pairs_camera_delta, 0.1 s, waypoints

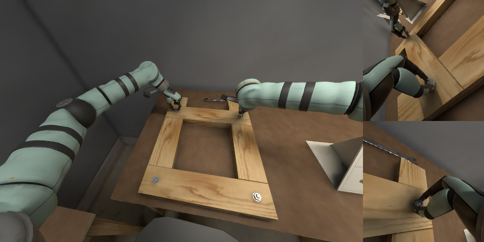R 278 -28 564, 3 67 74, 69 -56 47, 6, tips 11 26 104, 13 51 105, 6 38 52. L -29 -61 605, 4 68 73, -99 -7 12, 5, tips 14 -26 104, 13 -51 105, 6 -38 53. Base. Camera 460, -3 -67 -74

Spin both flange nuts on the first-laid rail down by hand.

R: position x=+0 y=+0 z=+0 rotation rx=-0.3 ry=-0.1 rz=-0.4 grip=-6 thumb thumb_x=+3 thumb_y=+13 thumb_z=-4 index index_x=+1 index_y=-10 index_z=-3 middle middle_x=+0 middle_y=+0 middle_z=+0 | L: position x=+0 y=+0 z=+0 rotation rx=+0.0 ry=-0.6 rz=-0.6 grip=-5 thumb thumb_x=+0 thumb_y=-10 thumb_z=-3 index index_x=+2 index_y=+11 index_z=-4 middle middle_x=+0 middle_y=+0 middle_z=+0 | base forward=+1 left=+0 turn_left=+0.0
